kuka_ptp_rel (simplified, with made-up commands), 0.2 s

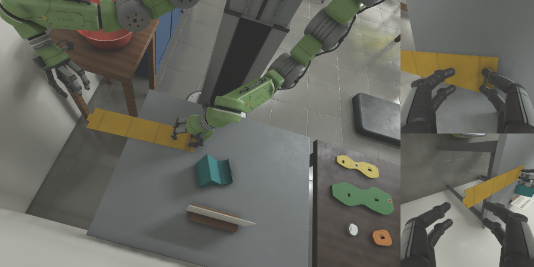R joints 63 31 17 49 101 -153 -72, 412 -550 86, 34 54 -77, 0 82 57, 60, tips 18 -38 147, 18 38 147, -18 38 147, -18 -38 147. L joints -35 1 32 71 53 -109 -16, 441 -152 33, 3 -39 -92, -3 92 -39, 49, tips 19 34 147, 18 -31 146, -18 -31 146, -18 33 147. Torso joints 725. Base. Camera 789 -137 776, -45 5 -89, -23 96 17

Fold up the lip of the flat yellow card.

R: PTP_REL {A1 0.03, A2 0.09, A3 -0.12, A4 -0.03, A5 -0.06, A6 0.07, A7 -0.12}
L: PTP_REL {A1 3.42, A2 -5.94, A3 1.72, A4 6.13, A5 2.01, A6 0.83, A7 -2.73}
L: GRIP(49.3)
L: SET_thumb({thumb_x -0.2, thumb_y -1.8, thumb_z 0.1})
L: SET_ring({ring_x 0.0, ring_y -1.4, ring_z 0.0})
